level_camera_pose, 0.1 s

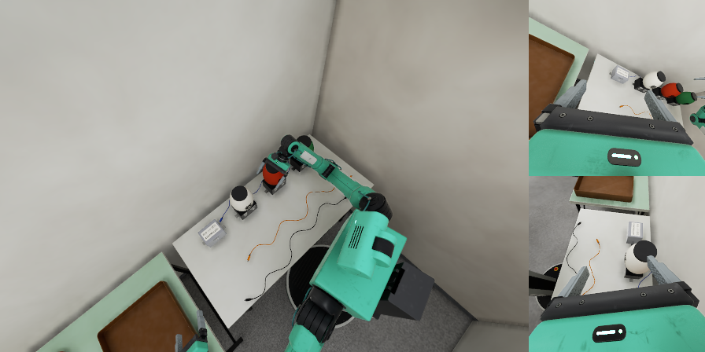R -50 1027 528, -53 67 -52, -79 -18 58, 110. L -333 953 -93, -39 56 73, 66 -38 65, 110. Base. Camera 2202, -6 88 47, 100 7 0
R488757382447567448421482558110 L417738227461556573566462565110 B500500500

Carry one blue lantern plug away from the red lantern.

L416738230462553576567460562110
